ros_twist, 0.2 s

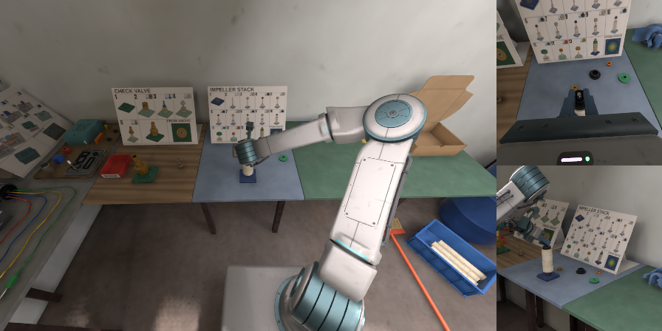R 590 158 976, 74 1 -67, 2 -100 0, 15. Camera 3 151 1525, 67 1 -74, 1 -100 0

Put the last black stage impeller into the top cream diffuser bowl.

twist: {linear: {x: 0.001, y: -0.001, z: -0.066}, angular: {x: 0.00, y: 0.00, z: 0.00}}
gripper: {position: 0.000}
